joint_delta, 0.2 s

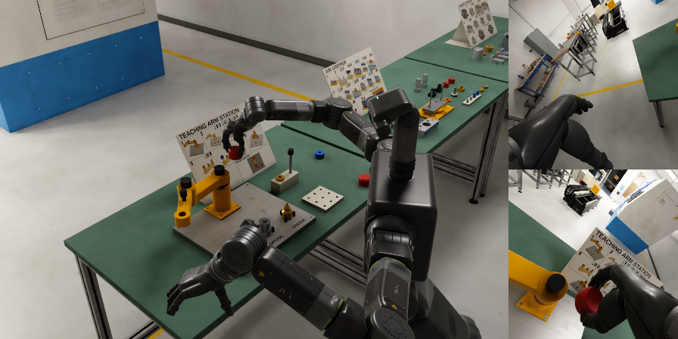R joints 92 57 -79 88 -122 83 -120, 574 -393 253, 0 0 -100, 86 -51 0, 44, tips 15 14 124, 24 73 125, 7 74 125, -10 43 56, -22 42 51. L joints 5 99 25 100 96 -80 14, 402 478 383, 0 0 -100, -100 1 0, 96, tips 15 12 123, 21 -106 124, 4 -106 125, -13 -107 122, -28 -104 102. Torso joints 322. Base. Camera 83 1227 1234, 21 -82 -53, -97 -23 -3

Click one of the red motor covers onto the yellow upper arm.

R504415495439486508517485t503534491i498484496m499483494r500500500l501500500 B500500500
